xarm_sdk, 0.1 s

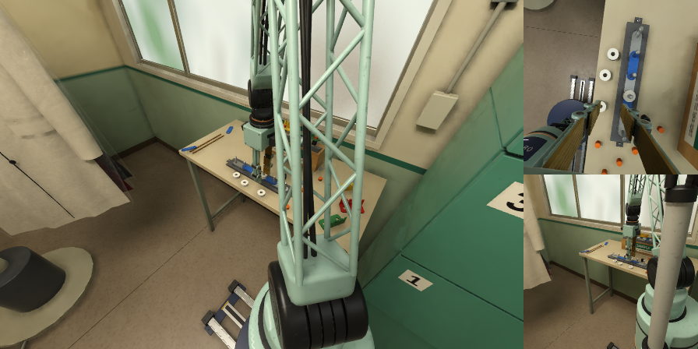R 411 -350 98, 1 -1 -100, 0 -100 1, 52. Base. Camera 31 145 665, 45 -58 -68, -79 -61 0
arm.set_servo_cartesian([411.4, -349.5, 97.6, 179.4, -0.5, -0.2])
arm.set_gripper_position(250)
base.move(0.0, 0.0, 0.0)

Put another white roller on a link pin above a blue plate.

arm.set_servo_cartesian([396.0, -324.4, 76.8, 180.1, -0.1, -0.2])
base.move(-0.2, 0.1, 0.0)
